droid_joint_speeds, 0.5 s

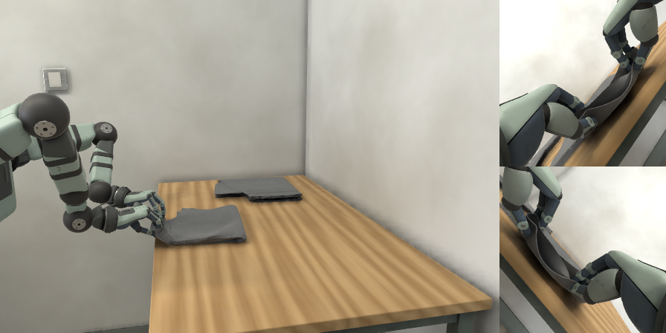R joints 121 6 35 125 22 75 -9, 519 -20 34, 62 20 -76, 73 20 65, 1, tips 13 31 104, 18 43 105, 5 45 106, -11 43 103. L joints 101 38 31 129 -63 59 -112, 517 97 34, 63 -21 -75, -72 20 -67, 1, tips 14 -29 104, 18 -44 106, 3 -43 105, -10 -42 102. Torso joints 596. Base. Camera 630 -1078 419, 13 97 -20, 99 -14 -1

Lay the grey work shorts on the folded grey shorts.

[0.00, 0.00, 0.00, 0.00, 0.00, 0.00, 0.00, 0.70, -0.003, -0.032, 0.006, 0.000, 0.027, 0.003, 0.000, 0.020, 0.001, 0.000, 0.019, 0.000, 0.00, 0.00, 0.00, 0.00, 0.00, 0.00, 0.00, 0.66, -0.002, 0.030, 0.007, 0.000, -0.029, 0.001, -0.001, -0.023, 0.002, 0.001, -0.021, -0.001, 0.000, 0.000, 0.000, 0.000]
